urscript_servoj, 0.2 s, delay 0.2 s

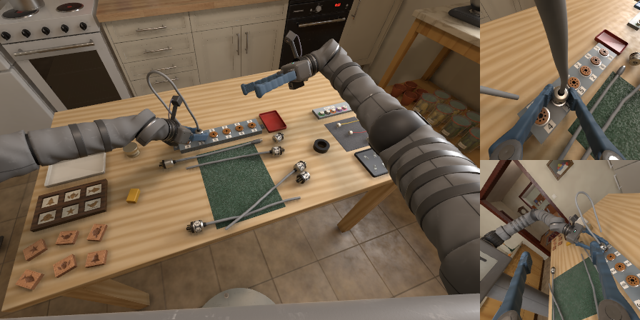R joints 70 17 -52 35 -90 124 -102, 630 -61 251, -34 92 -18, 83 20 -52, 124. L joints 72 42 -96 94 -140 36 -155, 667 121 42, 57 -42 -70, -60 -80 0, 30. Camera 95 -3 619, 61 -3 -79, -4 -100 0
servoj([1.2155, 0.3014, -0.9001, 0.6041, -1.5760, 2.1591, -1.7786]) # right
rq_move(1) # right
servoj([1.2589, 0.7414, -1.6828, 1.6397, -2.4366, 0.6355, -2.7007]) # left
rq_move(194) # left

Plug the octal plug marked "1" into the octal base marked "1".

servoj([1.2075, 0.3099, -0.8914, 0.6310, -1.5723, 2.1453, -1.7585]) # right
servoj([1.2822, 0.7976, -1.6847, 1.7227, -2.4515, 0.6720, -2.6930]) # left
rq_move(111) # left
